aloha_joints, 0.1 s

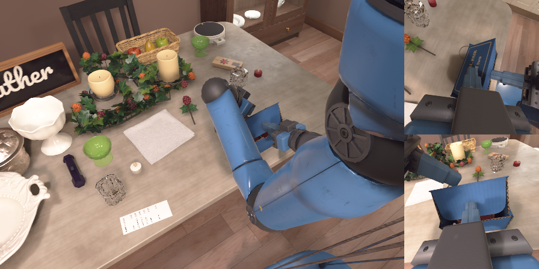R joints -41 -11 98 -55 -36 62, 493 5 124, 91 16 -37, 18 -98 0, 0. L joints -4 11 95 39 -87 -62, 550 45 164, 23 -64 -73, -94 -34 0, 0. Torso joints 720. Base. Camera -10 425 787, 62 -24 -74, -39 -92 -3
[-0.066, 0.188, 1.663, 0.676, -1.510, -1.075, 0.00, -0.721, -0.200, 1.719, -0.962, -0.623, 1.081, 0.00, 0.720, 0.000, 0.000, 0.000]

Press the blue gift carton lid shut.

[-0.067, 0.185, 1.666, 0.676, -1.507, -1.072, 0.00, -0.720, -0.198, 1.712, -0.974, -0.617, 1.093, 0.00, 0.720, 0.000, 0.000, 0.000]
